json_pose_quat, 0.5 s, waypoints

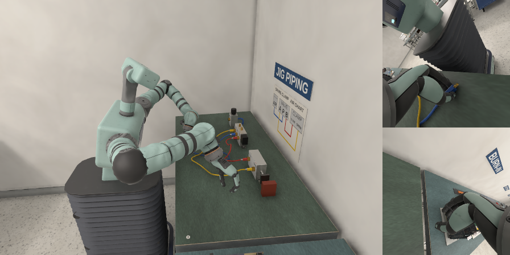R 490 -365 214, 0 0 -100, 71 -70 0, 25, tips 13 20 105, 17 58 105, 3 58 105. L 331 241 13, 2 3 -100, 59 81 4, 10, tips 13 -27 104, 18 -49 106, 3 -50 104. Base. Camera 354 -1027 781, 2 90 -44, 100 -5 -5
{"right": {"position": [0.490, -0.365, 0.214], "rotation": [0.002, -0.922, -0.387, 0.002], "gripper": 0.025, "thumb": [0.013, 0.020, 0.105], "index": [0.017, 0.058, 0.105], "middle": [0.003, 0.058, 0.105]}, "left": {"position": [0.331, 0.241, 0.013], "rotation": [0.006, 0.311, 0.950, 0.017], "gripper": 0.010, "thumb": [0.013, -0.027, 0.104], "index": [0.018, -0.049, 0.106], "middle": [0.003, -0.050, 0.104]}, "base": [0.000, 0.000, 0.000]}

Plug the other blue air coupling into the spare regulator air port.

{"right": {"position": [0.491, -0.364, 0.214], "gripper": 0.024, "thumb": [0.012, 0.021, 0.104], "index": [0.018, 0.058, 0.105], "middle": [0.004, 0.058, 0.106]}, "left": {"position": [0.331, 0.243, 0.047], "rotation": [-0.001, 0.312, 0.950, 0.001], "gripper": 0.000, "thumb": [0.015, -0.043, 0.098], "index": [0.016, -0.034, 0.100], "middle": [0.003, -0.046, 0.103]}}
